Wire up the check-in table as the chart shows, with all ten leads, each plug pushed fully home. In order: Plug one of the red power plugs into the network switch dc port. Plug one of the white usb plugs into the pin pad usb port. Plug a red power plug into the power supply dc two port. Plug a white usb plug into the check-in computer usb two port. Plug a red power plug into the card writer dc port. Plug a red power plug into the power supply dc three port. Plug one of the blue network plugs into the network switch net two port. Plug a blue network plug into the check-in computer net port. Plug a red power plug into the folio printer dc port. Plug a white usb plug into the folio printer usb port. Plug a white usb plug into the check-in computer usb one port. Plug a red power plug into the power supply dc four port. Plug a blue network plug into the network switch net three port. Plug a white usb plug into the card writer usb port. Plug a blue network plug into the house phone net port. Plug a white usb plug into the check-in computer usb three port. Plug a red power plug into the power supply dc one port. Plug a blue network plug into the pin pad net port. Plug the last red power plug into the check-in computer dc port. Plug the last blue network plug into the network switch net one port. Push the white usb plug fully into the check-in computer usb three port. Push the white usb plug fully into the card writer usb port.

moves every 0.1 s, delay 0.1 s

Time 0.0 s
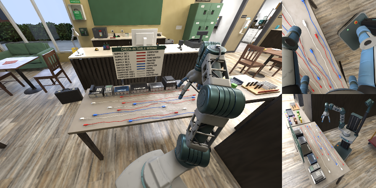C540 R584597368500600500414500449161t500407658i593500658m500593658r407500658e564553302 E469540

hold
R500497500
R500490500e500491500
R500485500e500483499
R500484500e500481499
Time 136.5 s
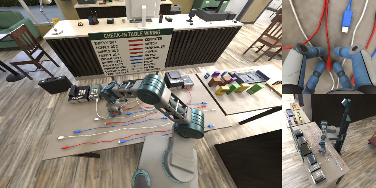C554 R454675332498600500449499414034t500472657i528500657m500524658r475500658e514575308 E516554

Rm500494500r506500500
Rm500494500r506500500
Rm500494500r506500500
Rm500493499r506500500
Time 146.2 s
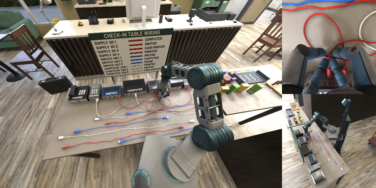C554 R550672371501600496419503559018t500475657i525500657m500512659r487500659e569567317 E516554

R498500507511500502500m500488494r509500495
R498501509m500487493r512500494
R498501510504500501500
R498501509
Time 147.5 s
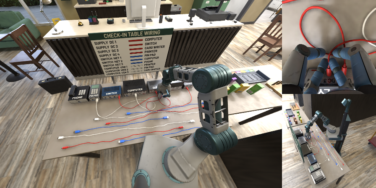C554 R550673372499600506419495559017t500475657i525500657m500511658r487500659e570565313 E516554

Rt500496500m500523498r480500497
Rm500521497r483500497
R500500499m500505500r495500500
Rm500497501r502500501
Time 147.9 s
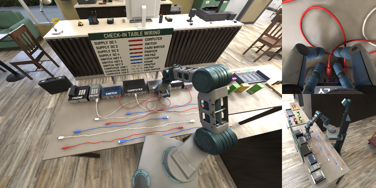C554 R550672372499600506419495559042t500472657i527500657m500533656r468500656e570564313 E516554

hold
hold
hold
R500500499
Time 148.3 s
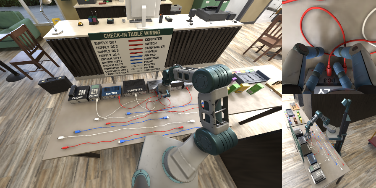C554 R550672372499600506419495559038t500472657i528500657m500528657r472500657e570564313 E516554

R500500498
R500499497
R501497497
R501492494
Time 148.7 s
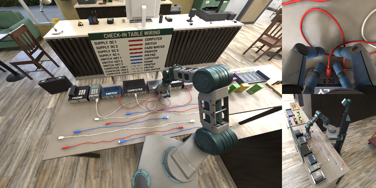C554 R550672370499600507419495559038t500472657i528500657m500528657r472500657e570564312 E516554

R501487491
R495485483500499500500
R488486475499497500500
R478490471499489500500
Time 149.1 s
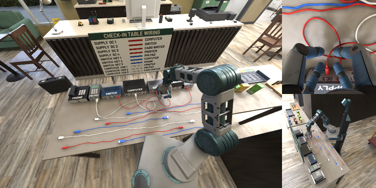C554 R548666364499600506418495557038t500472657i528500657m500528657r472500657e571559305 E516554

R471494471499479500500
R466498474499473499500
R464499477498472499500
R463499479498472499500
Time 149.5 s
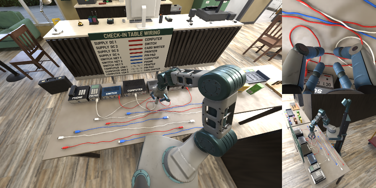C554 R532665351498600504402497520038t500472657i528500657m500528657r472500657e566557300 E516554

R462500480499472499500
R461500480499471500500e482504499
R461500481499472500500e482504500
R462500482499472499500e480505500
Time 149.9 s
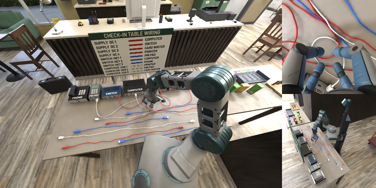C554 R516664343498600502402498478038t500472657i528500657m500528657r472500657e559557300 E516554

R460500482499472499500
R460500481500472499500
R460500482500472499500
R461500483500473499500
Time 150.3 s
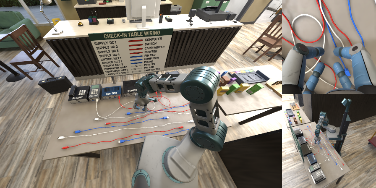C554 R499665335499600501420500440038t500472657i528500657m500528657r472500657e549559300 E516554

R464499484500475500500
R470499486500479500500
R477500490500485500500
R487501494500491500500
